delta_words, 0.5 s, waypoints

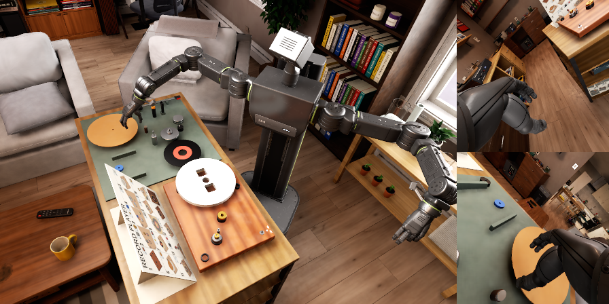R -398 977 1086, 0 100 1, -82 0 -57, 59, tips 13 3 105, 20 75 105, 5 74 105, -8 33 56, -18 33 50. L 639 891 494, 0 100 0, 73 0 68, 43, tips 12 -12 104, 20 -67 105, 5 -67 105, -8 -34 56, -18 -33 50. Base. Camera 1067, 4 73 69, 100 -6 0

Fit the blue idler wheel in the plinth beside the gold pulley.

R left 15 down 6 near 112 ccw 20 close 17t500511500i499492500m500492499r500500499l500500500 L right 0 tipaway 0 open 1t500500500m500500500l500500500 B500500500
